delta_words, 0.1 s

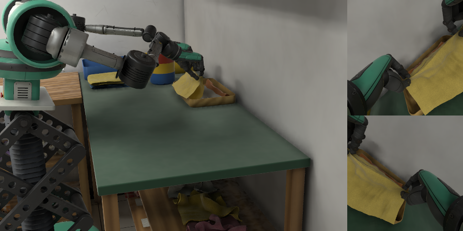R 80 425 1776, 28 95 12, 90 -31 31, 0, tips 16 43 122, 16 58 123, 7 45 63, -10 43 56, -22 42 51. L 49 423 1963, 33 94 3, -95 33 -1, 1, tips 15 -33 123, 20 -47 124, 4 -51 124, -13 -47 122, -28 -49 109. Base. Camera 533, -1 31 95, 100 4 0

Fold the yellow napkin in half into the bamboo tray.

R right 11 down 8 away 3 tipright 1t500502499i500498499m500500500r500500500l500500500 L right 11 down 8 away 3 tipright 1 close 1t501492498i499505498m500500500r500500500l500500500 B500500500
